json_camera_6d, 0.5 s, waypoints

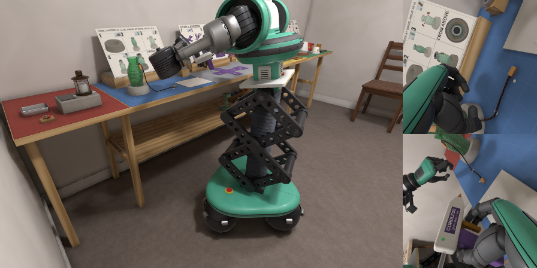R 34 -467 1380, 30 50 -81, -85 52 0, 49, tips 14 15 125, 24 79 126, 7 79 126, -10 41 62, -21 39 56. L -194 -350 1222, -44 78 45, 30 60 -75, 15, tips 18 -26 107, 17 -68 108, 6 -43 74, -10 -40 66, -21 -39 59. Base. Camera 1151, 0 -87 -49
{"right": {"position": [0.034, -0.467, 1.380], "rotation": [-0.424, -0.690, -0.586, -0.853, 0.522, 0.003], "gripper": 0.049, "thumb": [0.014, 0.015, 0.125], "index": [0.024, 0.079, 0.126], "middle": [0.007, 0.079, 0.126], "ring": [-0.010, 0.041, 0.062], "little": [-0.021, 0.039, 0.056]}, "left": {"position": [-0.194, -0.350, 1.222], "rotation": [0.846, 0.198, 0.495, 0.297, 0.597, -0.745], "gripper": 0.015, "thumb": [0.018, -0.026, 0.107], "index": [0.017, -0.068, 0.108], "middle": [0.006, -0.043, 0.074], "ring": [-0.010, -0.040, 0.066], "little": [-0.021, -0.039, 0.059]}, "base": [0.000, 0.000, 0.000]}

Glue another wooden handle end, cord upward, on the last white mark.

{"right": {"position": [0.034, -0.467, 1.379], "rotation": [-0.424, -0.691, -0.586, -0.854, 0.521, 0.003], "gripper": 0.034, "thumb": [0.016, 0.021, 0.124], "index": [0.023, 0.075, 0.126], "middle": [0.007, 0.076, 0.125], "ring": [-0.010, 0.041, 0.061], "little": [-0.021, 0.039, 0.057]}, "left": {"position": [-0.167, -0.318, 1.328], "rotation": [0.796, -0.296, 0.527, 0.605, 0.388, -0.695], "gripper": 0.015, "thumb": [0.018, -0.026, 0.107], "index": [0.017, -0.068, 0.108], "middle": [0.006, -0.044, 0.074], "ring": [-0.010, -0.040, 0.066], "little": [-0.021, -0.039, 0.059]}, "base": [0.000, 0.000, 0.000]}
